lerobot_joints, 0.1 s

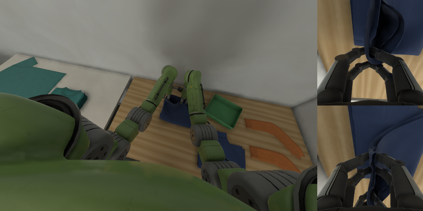R joints -17 8 45 52 133 129 -30, 557 -60 100, 4 -1 -100, -100 -1 -4, 0, tips 18 -6 146, 18 10 146, -18 14 145, -18 -3 144. L joints -15 5 51 47 44 -127 60, 556 74 100, 3 0 -100, -100 -1 -3, 0, tips 19 6 145, 18 -10 146, -18 -6 144, -18 3 145. Torso joints 741. Base. Camera 97 17 790, 46 12 -88, 26 -97 0
{"right_j1.pos": -16.7, "right_j2.pos": 8.3, "right_j3.pos": 44.8, "right_j4.pos": 51.9, "right_j5.pos": 132.7, "right_j6.pos": 128.7, "right_j7.pos": -30.2, "right_grip.pos": 0, "right_thumb_x.pos": 18.4, "right_thumb_y.pos": -6.3, "right_thumb_z.pos": 145.6, "right_index_x.pos": 18.4, "right_index_y.pos": 9.6, "right_index_z.pos": 146.3, "right_middle_x.pos": -18.4, "right_middle_y.pos": 13.6, "right_middle_z.pos": 144.6, "right_ring_x.pos": -18.4, "right_ring_y.pos": -2.9, "right_ring_z.pos": 144.5, "left_j1.pos": -14.8, "left_j2.pos": 5.4, "left_j3.pos": 50.8, "left_j4.pos": 47.3, "left_j5.pos": 44.4, "left_j6.pos": -126.7, "left_j7.pos": 60.1, "left_grip.pos": 0, "left_thumb_x.pos": 18.6, "left_thumb_y.pos": 5.6, "left_thumb_z.pos": 145.3, "left_index_x.pos": 18.4, "left_index_y.pos": -10.1, "left_index_z.pos": 146.1, "left_middle_x.pos": -18.4, "left_middle_y.pos": -6.2, "left_middle_z.pos": 143.9, "left_ring_x.pos": -18.4, "left_ring_y.pos": 3.0, "left_ring_z.pos": 144.9, "t1.pos": 741.3, "forward.pos": 0.0, "left.pos": 0.0, "turn_left.pos": 0.0}

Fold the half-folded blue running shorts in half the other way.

{"right_j1.pos": -15.8, "right_j2.pos": 14.9, "right_j3.pos": 38.1, "right_j4.pos": 47.9, "right_j5.pos": 136.8, "right_j6.pos": 123.1, "right_j7.pos": -27.5, "right_grip.pos": 0, "right_thumb_x.pos": 18.4, "right_thumb_y.pos": 19.4, "right_thumb_z.pos": 130.1, "right_index_x.pos": 18.4, "right_index_y.pos": -28.2, "right_index_z.pos": 120.6, "right_middle_x.pos": -18.4, "right_middle_y.pos": -20.5, "right_middle_z.pos": 124.2, "right_ring_x.pos": -18.4, "right_ring_y.pos": 29.9, "right_ring_z.pos": 120.9, "left_j1.pos": -14.0, "left_j2.pos": 12.0, "left_j3.pos": 44.1, "left_j4.pos": 43.4, "left_j5.pos": 41.4, "left_j6.pos": -121.1, "left_j7.pos": 56.0, "left_grip.pos": 0, "left_thumb_x.pos": 18.6, "left_thumb_y.pos": -18.3, "left_thumb_z.pos": 129.9, "left_index_x.pos": 18.4, "left_index_y.pos": 27.6, "left_index_z.pos": 120.6, "left_middle_x.pos": -18.4, "left_middle_y.pos": 25.9, "left_middle_z.pos": 122.8, "left_ring_x.pos": -18.4, "left_ring_y.pos": -30.7, "left_ring_z.pos": 120.1, "t1.pos": 741.3, "forward.pos": 0.0, "left.pos": 0.0, "turn_left.pos": 0.0}
